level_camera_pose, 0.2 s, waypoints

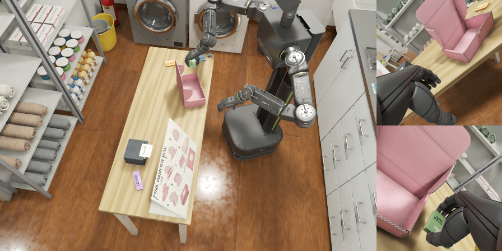R 38 1325 1258, 0 100 0, -99 0 -15, 37, tips 13 13 104, 18 63 105, 3 63 105, -10 63 102, -23 60 92. L 232 1314 913, -1 100 0, 100 1 -9, 66, tips 13 0 105, 18 -78 105, 3 -78 105, -10 -79 102, -23 -80 90. Base. Camera 1448, 1 86 52, 100 -1 0
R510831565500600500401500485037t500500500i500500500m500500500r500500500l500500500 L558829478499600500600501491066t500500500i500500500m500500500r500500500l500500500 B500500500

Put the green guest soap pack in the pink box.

R515836548501600500403501476023t500514498i500493499m500496499r499497499 L558829478499600500600501491065t500499500
